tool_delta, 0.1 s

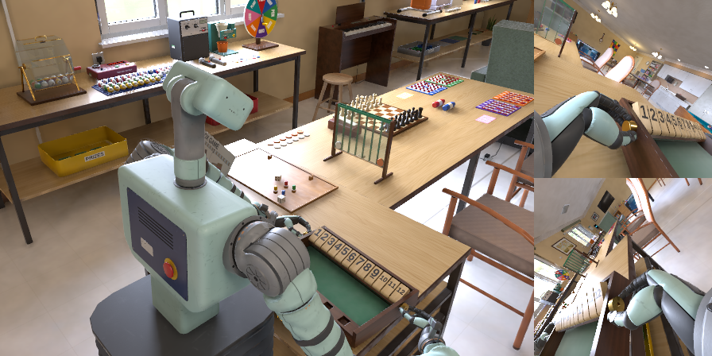R 394 929 897, -60 1 80, 75 34 56, 15, tips 13 20 104, 13 57 105, 6 38 59. L 140 928 1235, 59 21 -78, -80 1 -60, 15, tips 13 -24 104, 20 -52 105, 5 -52 105. Base. Camera 973, 1 50 87, 100 -1 0

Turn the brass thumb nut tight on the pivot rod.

R500500500500500500502t493499500i508500500m500500499 L500500500500500500485t500488497i499507498m500506498
